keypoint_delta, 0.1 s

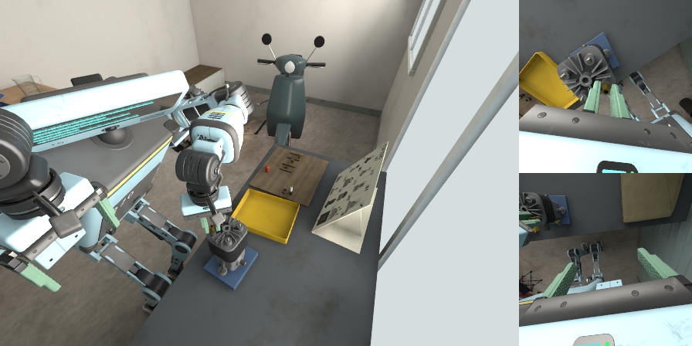R -291 358 205, 0 100 0, -33 0 -95, 110. L -124 525 365, 0 100 0, -96 0 -26, 18. Base. Camera 1484, 0 67 74, 100 0 0

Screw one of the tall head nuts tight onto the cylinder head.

R500500500 L500499500509500484491500516 B500500500
